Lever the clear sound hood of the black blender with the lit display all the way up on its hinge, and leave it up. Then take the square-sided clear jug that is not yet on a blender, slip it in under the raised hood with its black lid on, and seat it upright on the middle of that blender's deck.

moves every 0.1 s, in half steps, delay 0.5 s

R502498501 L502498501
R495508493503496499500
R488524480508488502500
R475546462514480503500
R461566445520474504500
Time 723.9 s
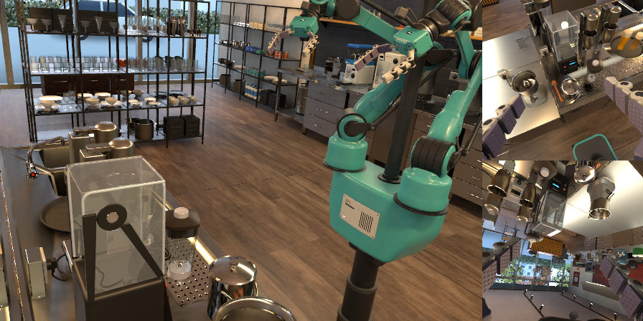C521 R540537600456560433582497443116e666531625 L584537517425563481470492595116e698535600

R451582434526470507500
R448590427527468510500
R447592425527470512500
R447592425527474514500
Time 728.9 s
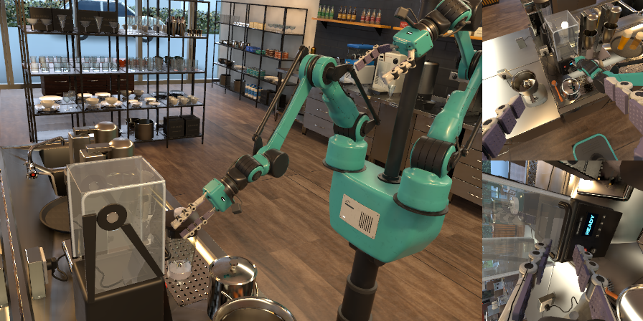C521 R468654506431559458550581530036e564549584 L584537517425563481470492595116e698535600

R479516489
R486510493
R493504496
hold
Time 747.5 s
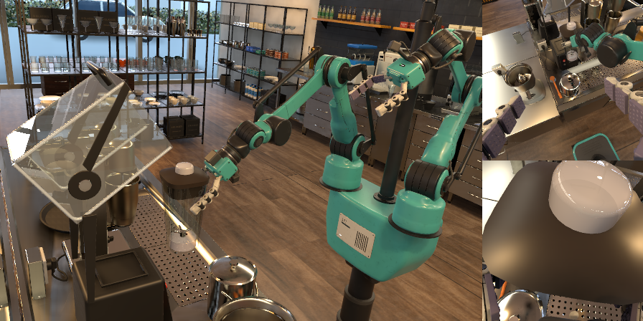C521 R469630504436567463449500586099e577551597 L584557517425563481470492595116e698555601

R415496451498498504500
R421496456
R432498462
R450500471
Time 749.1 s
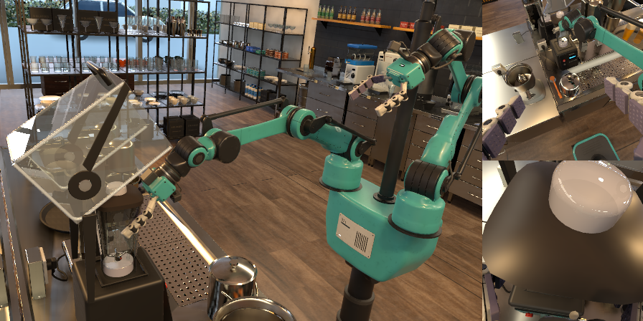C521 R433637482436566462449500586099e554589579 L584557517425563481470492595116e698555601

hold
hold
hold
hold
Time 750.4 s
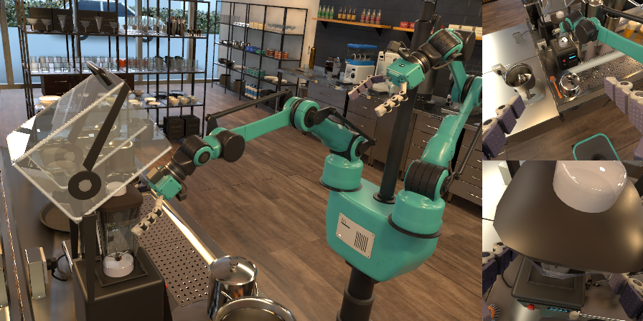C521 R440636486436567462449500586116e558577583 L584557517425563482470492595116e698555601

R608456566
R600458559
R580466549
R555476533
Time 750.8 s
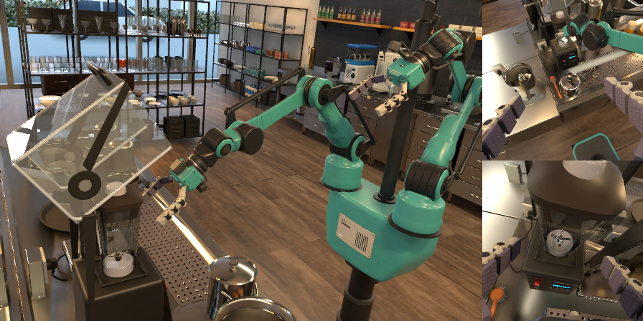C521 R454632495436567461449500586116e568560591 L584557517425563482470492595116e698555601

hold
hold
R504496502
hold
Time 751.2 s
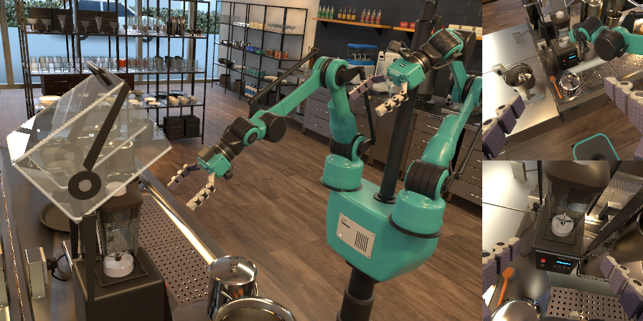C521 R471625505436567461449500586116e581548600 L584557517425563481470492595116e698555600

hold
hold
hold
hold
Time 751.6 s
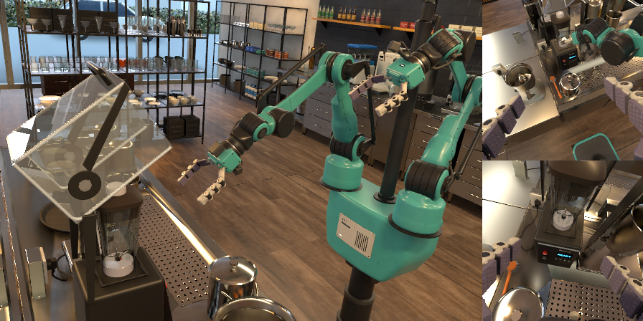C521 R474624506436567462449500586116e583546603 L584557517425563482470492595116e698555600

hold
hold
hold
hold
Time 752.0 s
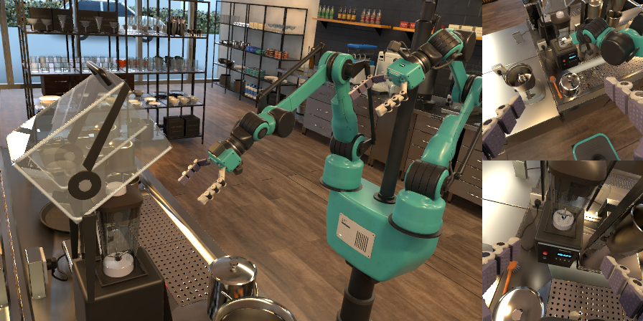C521 R475624507436567462449500586116e583546603 L584557517425563481470492595116e698555600

hold
hold
hold
hold
hold
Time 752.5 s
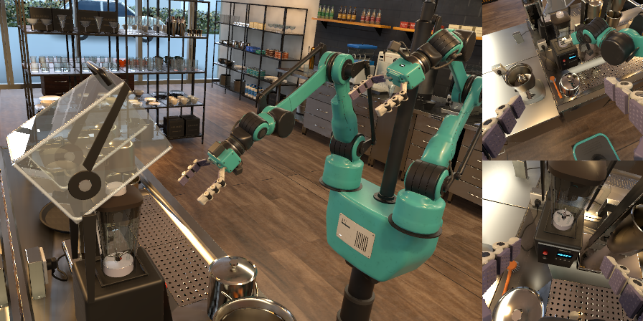C521 R474624507436567462449500586116e583546603 L584557517425563481470492595116e698555600

hold
hold
hold
hold
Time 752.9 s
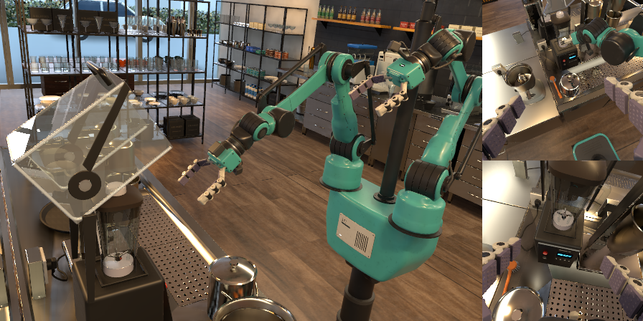C521 R474624506436567462449500586116e583546603 L584557517425563481470492595116e698555600

done
